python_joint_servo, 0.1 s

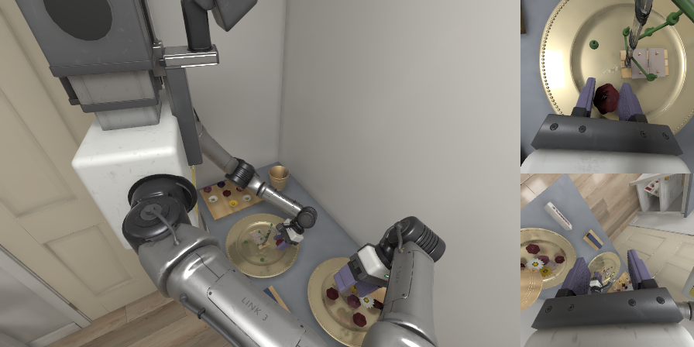R joints 94 58 -103 103 -65 105 -38, 414 -332 409, -58 2 -82, -81 11 58, 60. L joints 31 5 -56 59 58 -104 46, 373 38 48, -64 -3 -76, -5 100 0, 37. Torso joints 671. Base. Camera 151 -542 975, 17 73 -66, 97 -23 0
right.servo_j([1.632, 1.020, -1.792, 1.796, -1.130, 1.828, -0.664])
right.gripper.move(0.060)
left.servo_j([0.545, 0.091, -0.984, 1.030, 1.008, -1.820, 0.803])
left.gripper.move(0.037)
torso.move(0.671)
base.move(0.000, 0.000, 0.000)

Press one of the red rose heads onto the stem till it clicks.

right.servo_j([1.632, 1.020, -1.792, 1.797, -1.130, 1.828, -0.664])
left.servo_j([0.544, 0.085, -0.987, 1.006, 1.004, -1.805, 0.790])
